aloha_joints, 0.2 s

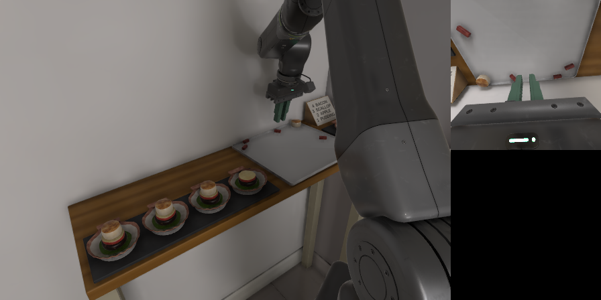R joints 45 48 66 6 56 -28, 471 -481 90, 19 -6 -98, 34 94 1, 13. Torso joints 482. Base. Camera 104 265 443, 54 -68 -49, -80 -60 -6
[0.792, 0.833, 1.158, 0.107, 0.977, -0.496, 0.12, 0.482, 0.000, 0.000, 0.000]

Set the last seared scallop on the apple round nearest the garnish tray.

[0.854, 0.907, 1.014, 0.132, 1.023, -0.563, 0.12, 0.482, 0.000, 0.000, 0.000]
